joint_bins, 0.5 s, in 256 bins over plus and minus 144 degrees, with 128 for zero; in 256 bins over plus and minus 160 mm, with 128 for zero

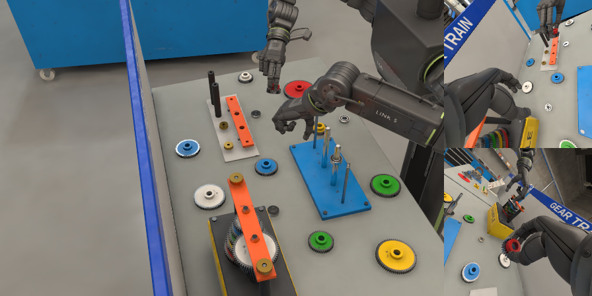R joints 116 53 -110 128 78 -22 24, 455 -29 260, 24 36 -90, 40 81 43, 22, tips 12 21 104, 20 56 105, 5 56 105, -9 35 47, -18 35 43. L joints 127 65 -107 111 110 -64 0, 480 217 305, 0 1 -100, -70 71 0, 42, tips 13 -12 105, 20 -66 105, 5 -66 105, -8 -34 56, -18 -33 50. Torso joints 713. Base. Camera 756 980 1047, -10 -71 -70, -97 21 -8

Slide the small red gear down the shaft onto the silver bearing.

124 108 134 119 148 117 108 24 128 128 128 128 128 128 128 128 128 128 129 127 128 128 128 128 128 128 128 128 128 128 132 128 128 128 128 128 128 128 128 128 128 128 128 128 128 128 127 128 128 128
